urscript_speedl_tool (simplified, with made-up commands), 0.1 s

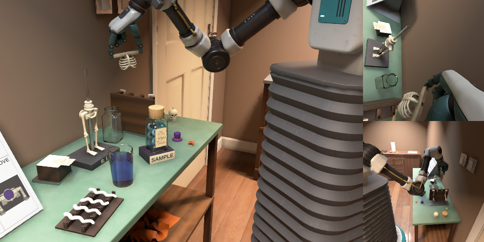R -178 139 1013, 1 95 32, -91 15 -40, 56, tips 15 -1 125, 15 94 126, 6 45 62, -11 43 55, -22 42 50. Base. Camera 427, 1 34 94, 100 -2 0

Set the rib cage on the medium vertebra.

speedl(in_tool([0.049, 0.161, -0.095, -0.30, -0.01, -0.61]), a=5)
rq_move(146)
set_thumb([0.000, 0.000, 0.000])
set_index([0.000, 0.000, 0.000])
set_middle([0.000, 0.000, 0.000])
set_ring([0.000, 0.000, 0.000])
set_little([0.000, 0.000, 0.000])
set_base([0.000, 0.000, 0.00])
